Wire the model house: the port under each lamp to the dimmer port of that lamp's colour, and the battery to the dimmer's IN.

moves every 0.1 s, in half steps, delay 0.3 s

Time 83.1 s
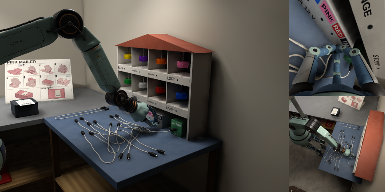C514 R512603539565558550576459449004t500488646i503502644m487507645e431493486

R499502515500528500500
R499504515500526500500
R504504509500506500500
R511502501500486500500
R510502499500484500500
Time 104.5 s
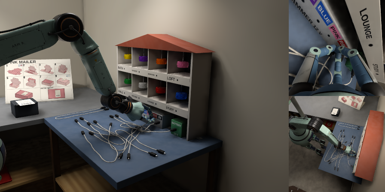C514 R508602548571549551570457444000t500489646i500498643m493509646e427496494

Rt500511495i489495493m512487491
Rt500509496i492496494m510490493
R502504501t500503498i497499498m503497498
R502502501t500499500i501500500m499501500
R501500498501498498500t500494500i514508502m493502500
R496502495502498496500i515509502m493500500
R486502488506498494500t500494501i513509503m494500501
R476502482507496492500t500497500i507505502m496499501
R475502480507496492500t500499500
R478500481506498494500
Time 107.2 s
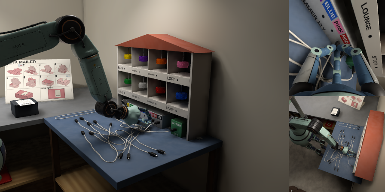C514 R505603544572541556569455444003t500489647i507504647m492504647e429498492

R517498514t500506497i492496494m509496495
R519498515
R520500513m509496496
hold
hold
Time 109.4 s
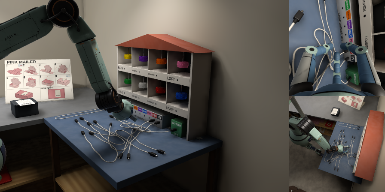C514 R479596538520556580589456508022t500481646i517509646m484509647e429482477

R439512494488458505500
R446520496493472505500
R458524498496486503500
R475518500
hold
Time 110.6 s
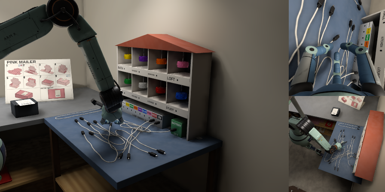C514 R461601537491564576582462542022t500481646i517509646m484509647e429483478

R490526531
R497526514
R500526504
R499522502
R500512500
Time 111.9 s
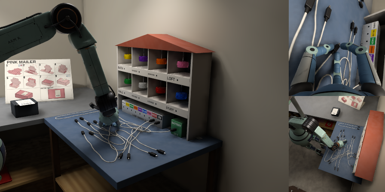C514 R458609548496564577585462536021t500483646i517509646m484510646e429488485

Rt500503501i496498500
Rt500503501i496498500m504497500
Rt500500501i495497499m501499499
R502506501t500499500i495497500
hold
Ri496498500
Ri495497500m500499500
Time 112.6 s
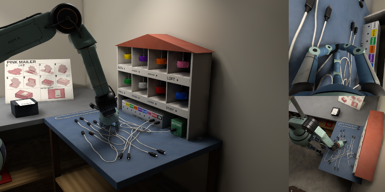C514 R458609548496564577585462536011t500487646i511506647m487509647e429489485

Rt500498501i495497500m499499500
Rt500499500i498499498m501498499
Rt500504499i494497496m506495497
Rt500507497i490495493m511492494
Rt500508497i490494493m512492494
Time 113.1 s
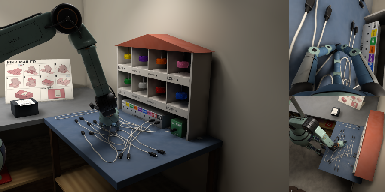C514 R458609548496564577585462536008t500487646i506504647m487509646e429489485

R502502501i489494493m511492494
hold
Rt500507496i490495494
hold
hold
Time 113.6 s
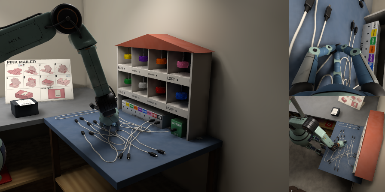C514 R458609548496564577585462536006t500488645i506503645m489508646e429489485

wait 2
R500500500
R500488500
R501472498500502500500
R506456497500510500500t500506497i496498498m508492495
R514448496503520499500t500505498i499499499m506493496
R529448493504532497500
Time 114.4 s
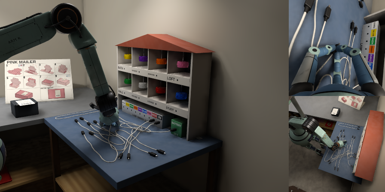C514 R458607548496564577585462536004t500488645i503502644m489508646e428486485

R547454489504540497500
R554462488505542498500t500506497
R554470488505542498500
R551474489504542497500t500507496m507492495
R549476490504544497500
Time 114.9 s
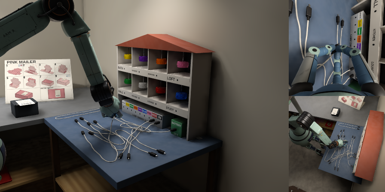C514 R467594546517562576591460512005t500487646i504502644m488508646e422476483

R550474491506544497500t500508496i497498498m508492494
R555472491506544497500i496497498m509491494
R560470489504544497500t500509496m509490493
R567468491504542497500
R572470493504534497500
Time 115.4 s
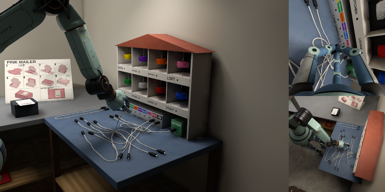C514 R482587543548558566587459473005t500487645i504502644m489507646e418472484

R572474498503522499500i497498498
R561486506501512498500
R545498513t499507496i501500500m506492495
R524504511
hold
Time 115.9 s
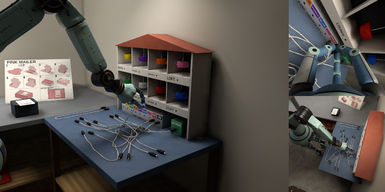C514 R502579541566555551575459448004t500487646i504502644m488507646e418472485

Ri500499500
hold
hold
R504504505499500502500t499508496i498499500m508491495
R508508507t499512494i493496496m512488491
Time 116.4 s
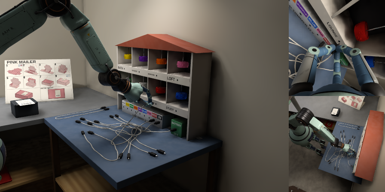C514 R505580543567555550574458447005t500487645i504502645m488507646e419474486

R510508507499500502500t499513494i493495496m513487491
R510504507
R508500507t499512493
R506500506500498500500
R508500502500490500500
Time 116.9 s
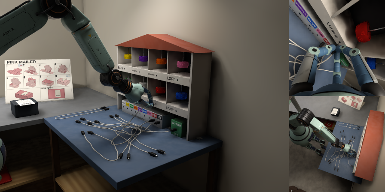C514 R507581544566556550575459448004t500488645i503501645m488507646e420476487

R512500499500484500500t499513492m514487489
R510502503500496500500t499515492i492495495m517486488
R503504511500514500500t499517490i491494493m519485486
R499502515500526500500t499518490i490494493m519484485
R500504516500526500500t499518490
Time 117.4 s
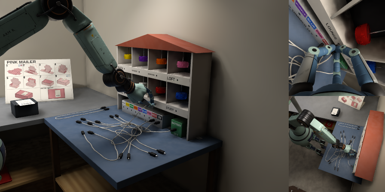C514 R508581544562556554578459453003t500488645i503500644m488506645e421477485

R505504507500504500500t499518490
R512504499501482498500
R516504495501472498500t499517490i492494494
R515506497500474500500t499518490m519485486
R512506504500496500500t499518490i492495495
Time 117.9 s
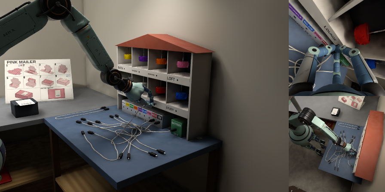C514 R508581546568556547572459444003t500488645i502500644m488506645e420477488

R507506513500518500500t499518490
R503506520500528500500t499518490i493496496
R504506518500526500500t499518490
R508508511500506500500t499518489
R514508503500482500500t498518489
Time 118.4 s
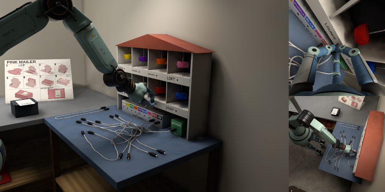C514 R508581545568556548573459445003t500488645i502500643m488506645e420477488

R520506497500472500500t498518489i494495496
R522508498500474500500t500515492i484491487m521489487
R512508507500494500500
R504508514502516501500
R499508518500528500500i485493489m518487487
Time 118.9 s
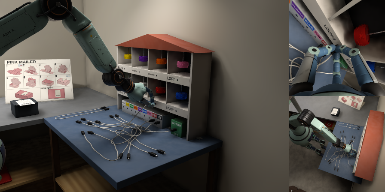C514 R509581545563556553577458452003t500488645i503500644m488506645e422478485

R497504514500528500500m515487488
R500502504500506500500
R504504497499484502500t500499503i509505506m493498503
R505504496499484502500
Rt500502502
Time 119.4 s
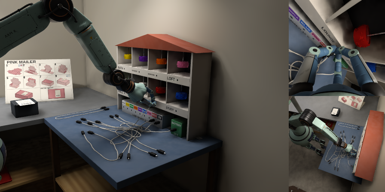C514 R510581547570556544570459441000t500490644i498499640m494509644e420478489

Rt500505500
Rt500506499
Rt500506500
Rt500507496i493495496m508494496
Rt500513492i485491490m516489490
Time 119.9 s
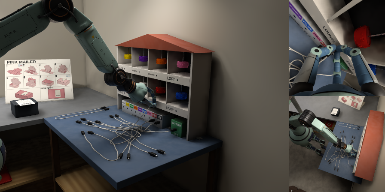C514 R510581547566556550575459448005t500490647i506504646m488508647e421478488

Rt500517488i479487483m523486484
Ri481488484m520487485
R502502501t500511493i489492491m513490491
R500500500t500499498i503500499m502496498
R498500499503500495500t500491500i512506502m494501501
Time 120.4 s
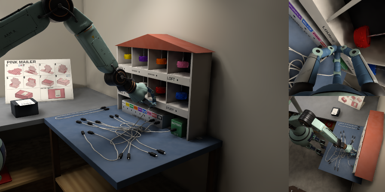C514 R510581547566556550575459448000t500492646i502503644m492507645e421478488

R493502496507500492500t500491501i512506503m493502502
R483502489508500489500
R475500480510498485500
R472498476510498485500i502501500
R476498478509500487500t500499500m499500500
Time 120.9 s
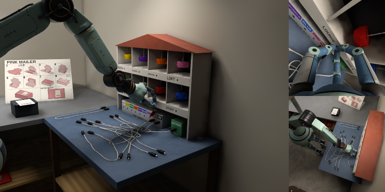C514 R508581546569551552573457446016t500483646i513508646m486508647e421479487

R487500486507500492500
R496502495
hold
hold
hold
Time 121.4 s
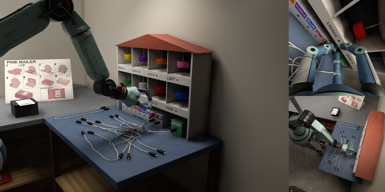C514 R504581541572541556569454444020t500482647i515509647m484509647e422478486

R487510491501500498500t500499500i502501500m499501500
R475522484502500496500
R469534481506500494500t500499500
R472542485507500492500
R480542491
R486534497502500496500
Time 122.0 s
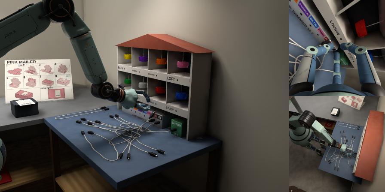C514 R500584539573539556568454443022t500481647i517510646m484509647e423481487

R492518498
hold
hold
hold
hold
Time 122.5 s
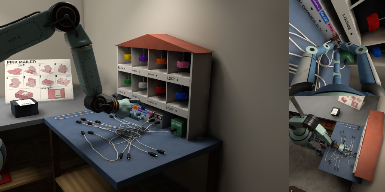C514 R496592537575534557566453442023t500481647i517510647m483510647e426487489

R510508515506508494500t500498500i501501500m498501500
R517514527510516485500
R517520532510518481500
R518518530511520479500
R521518525513520480500
R523516524512518482500
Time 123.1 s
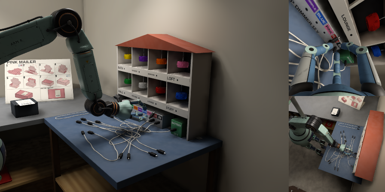C514 R499594542582524552556451433026t500479647i518511647m482510647e426495495

R522512519507510488500
R518510512
R518508510
R516506509
hold
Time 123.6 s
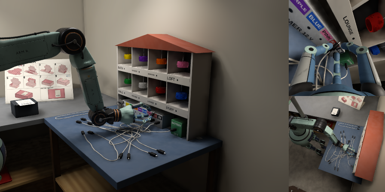C514 R505597547590509543541450424026t500479647i518511647m482511647e426509502

hold
R501500498
hold
hold
hold
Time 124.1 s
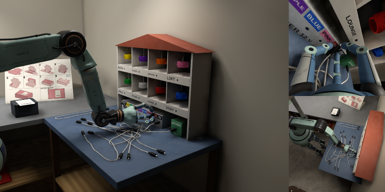C514 R507598548590509543541450424026t500479647i518511647m482511647e427510502

R498502499t500505500i496497500m505497500
hold
R498502499t500505500i496497500m505497500
Rt500505500i495497500m505497500
Rt500505500m505497500
Rt500501500i495497500m501499499
Rt500503498i497498498m505497497
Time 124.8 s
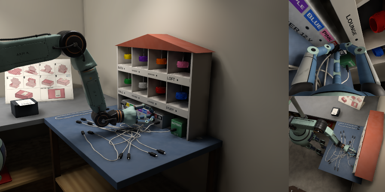C514 R507598548590509543541450424016t500484647i514508647m486508647e427511502

Rt500507496i492496495m509494494
Rt500511495i489494493m513492493
Ri488493493m513492493
hold
R498500499
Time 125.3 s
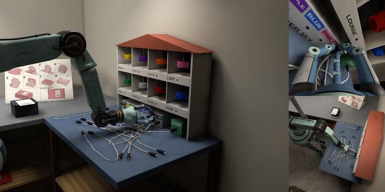C514 R507598548590509543541450424011t500486646i512506647m488507646e427511502

R491494495499500502500
R482486490498500504500
R483478486493496512500
R485472485487490520500
R488468484484488525500
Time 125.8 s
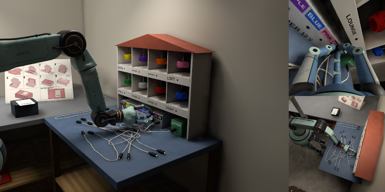C514 R505598547590510543542450424010t500487646i512506647m489507646e426508502

R491470486482488529500i487494492m511491493
R495470488482488529500
R497468489484486530500
R500466491484486530500
R508460493482488529500
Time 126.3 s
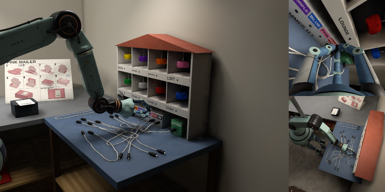C514 R502591544581534548559452435010t500487646i511506646m489507646e423487494

R517462498487492520500
R523470503493496510500
R518484505497498505500
hold
hold
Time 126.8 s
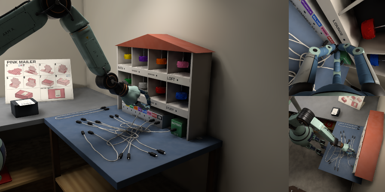C514 R504582542566557549575459448010t500487646i511506646m489507646e419474486

Rt500510495m510491494
hold
hold
R501496498
R504494497
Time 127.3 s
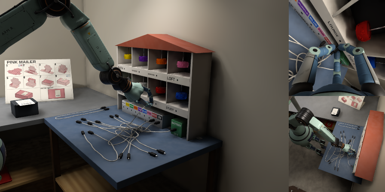C514 R505581543565558549575460448010t500487646i511506646m489507646e419474486

hold
hold
hold
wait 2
R503502504493498508500
R505504507487496516500
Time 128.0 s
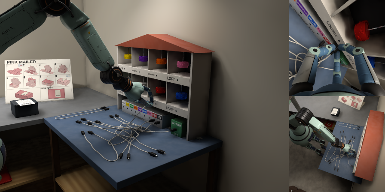C514 R506580542565558549575460448010t500487646i511506646m489507646e419474485

R505502507487498516500
R504502505491500513500
R502502505492498511500
R504502502493498510500
R503502499494500506500
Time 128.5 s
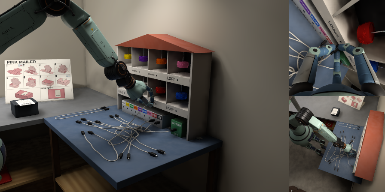C514 R506581544557569545580464453010t500487646i511506646m489507646e419474486

R502500501495500504500
R500500504497500505500
R501500503496500507500
R503502499495500504500
hold
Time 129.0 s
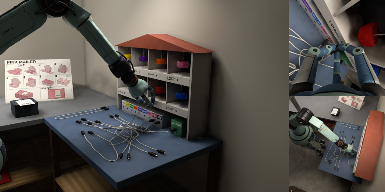C514 R507581544552575542583467455010t500487646i511506646m489507646e419475486

hold
hold
R499504502503498499500
R501506503505496496500
R505504503505498496500
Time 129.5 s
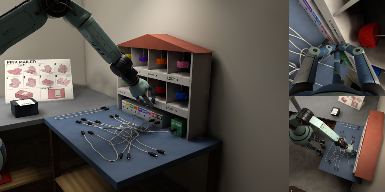C514 R507582544551576540583467456010t500487646i511506646m489507646e419475486

R507500504
R510498503
R510500503
R505500503
R503500506
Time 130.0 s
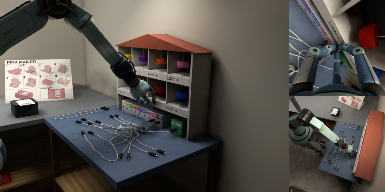C514 R508582545552574543583466456010t500487646i511506646m488507646e420476486

R502500508
R501502507i493496496
R501500503i495497497m511489493
R504500500
hold
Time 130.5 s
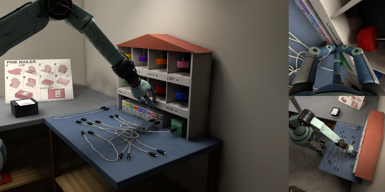C514 R509582546552574543583467456006t500487646i506504643m488507647e421477487

Ri496498498m510489494
hold
hold
hold
Rt500505498i498499499m505494497
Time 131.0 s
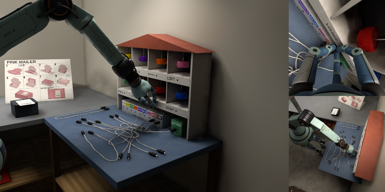C514 R509582546552574543583467456006t500487646i506504644m488507647e421477487

Rt500501500i500500499m501500500
Rt500498500i502501500m498501500
Rt500496499i504502500m497502499
Rt500495499i507504501m495502499
Rt500495500i507504502m496502499
Rt500497501i507504503m498501500
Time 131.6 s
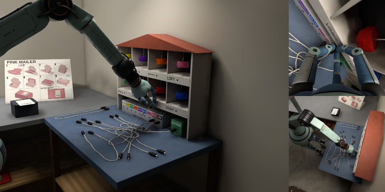C514 R510582546552574543583467456010t500485647i507504643m486508648e421477487

Ri506503503
Ri507504503
Ri508504504
Ri509505504
R500502500501500498500i510505504
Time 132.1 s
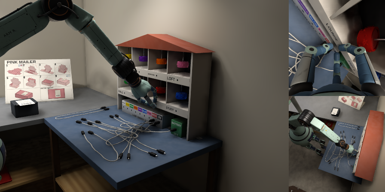C514 R509582546552574543583467456020t500480647i512507644m483510647e421477487

R500502500503500495500i511506504
R500502500i512506504
Ri512506504
R501500503501500498500i512507504
Ri512507504
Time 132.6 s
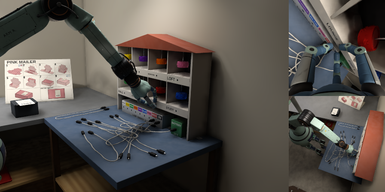C514 R509583546554572544583465456021t500480647i513508645m483510647e421477487

hold
Ri513507505
hold
Ri514508505
hold
Ri514508505
Ri515508505
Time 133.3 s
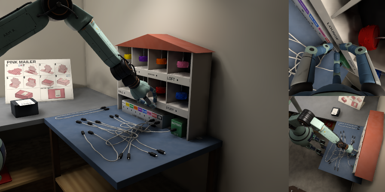C514 R509583546554571544582465455022t500480647i515509646m483510647e421477487

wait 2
R491500495504500497500i516509505
R480500487508500493500
R474502477508502489500
R465514468510502485500i504502500
R460526460514502483500i491495497
R460534460513504484500i488493496
R464536465509504487500i490494497
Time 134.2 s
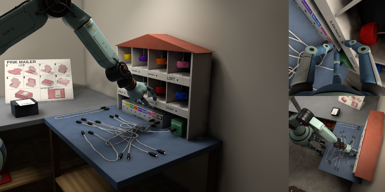C514 R505583542559565547580463453033t500480647i530517651m483510647e419474485

R469536469505502491500i494497498
R477528476503500495500
R487516486
hold
hold
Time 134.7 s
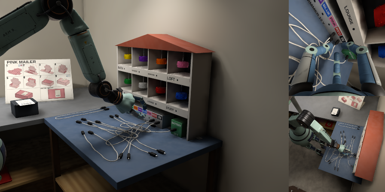C514 R495592532568553551573457447024t500480647i517510647m483510647e422478485

hold
hold
R493518508495506509500
R482534516490514515500
R479538518489514517500
R480534516491512513500
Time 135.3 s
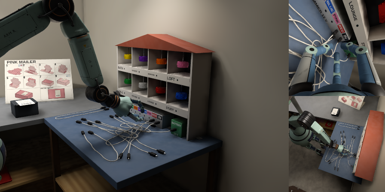C514 R494594532567555550574459446024t500480647i517510647m483510647e422479486

R488520509496506507500
hold
hold
hold
hold
